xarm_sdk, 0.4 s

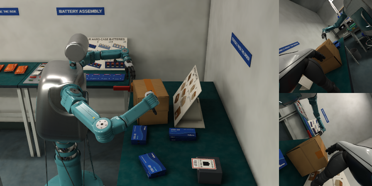R 544 -208 220, 36 44 -82, -5 89 45, 96, tips 16 -12 123, 21 106 124, 5 106 125. L 488 370 145, 3 -43 -90, -23 88 -43, 96, tips 15 12 123, 21 -106 124, 4 -107 125. Base. Camera 221 -1725 1066, 14 88 -45, 99 -16 -1
right.set_servo_cartesian([543.7, -207.6, 219.7, 151.4, 20.2, 172.6])
right.set_gripper_position(850)
right.move_thumb(15.8, -11.8, 123.2)
right.move_index(21.1, 105.6, 124.3)
right.move_middle(4.6, 106.0, 125.4)
left.set_servo_cartesian([487.9, 369.8, 145.2, -154.7, -4.3, -167.5])
left.set_gripper_position(850)
left.move_thumb(15.2, 12.5, 122.9)
left.move_index(21.3, -105.8, 124.0)
left.move_middle(4.0, -106.6, 125.0)
base.move(0.0, 0.0, 0.0)

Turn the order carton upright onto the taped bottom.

right.set_servo_cartesian([543.4, -207.6, 219.8, 151.4, 20.2, 172.6])
right.move_thumb(15.7, -12.0, 123.1)
right.move_index(21.2, 106.3, 124.3)
right.move_middle(4.6, 105.9, 125.4)
left.set_servo_cartesian([499.8, 357.8, 142.1, -151.5, 19.2, -178.6])
left.move_thumb(15.7, 12.5, 122.8)
left.move_index(21.4, -105.9, 123.6)
left.move_middle(4.1, -106.6, 125.0)
base.move(0.0, -0.1, 0.0)
